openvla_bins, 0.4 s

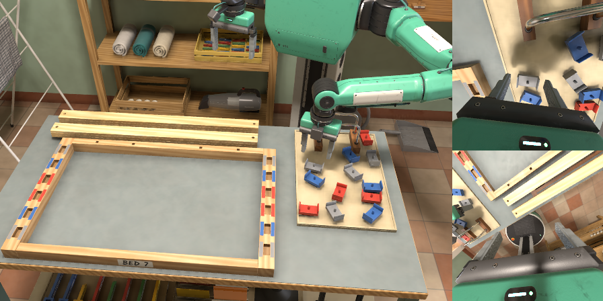R 21 -302 1409, 1 76 65, -90 -29 34, 110. L 276 2 1436, 1 76 65, 91 27 -32, 68. Base. Camera 1012, 0 -76 -65

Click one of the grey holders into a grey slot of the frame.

128 128 128 128 128 128 255 125 136 119 129 122 125 158 128 128 128
